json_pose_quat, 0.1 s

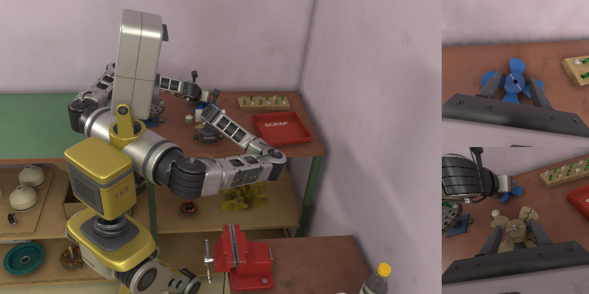R 506 85 106, 61 55 -57, 67 -75 0, 58. L 672 264 37, 71 29 -64, 37 -93 0, 58. Base. Camera -559 -780 1006, 64 48 -61, 63 -78 5
{"right": {"position": [0.506, 0.085, 0.106], "rotation": [0.166, -0.828, -0.316, -0.433], "gripper": 0.058}, "left": {"position": [0.672, 0.264, 0.037], "rotation": [0.080, -0.890, -0.171, -0.415], "gripper": 0.058}, "base": [0.000, 0.000, 0.000]}

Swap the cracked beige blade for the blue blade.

{"right": {"position": [0.506, 0.085, 0.102], "rotation": [0.166, -0.827, -0.315, -0.434], "gripper": 0.018}, "left": {"position": [0.672, 0.264, 0.033], "gripper": 0.018}}
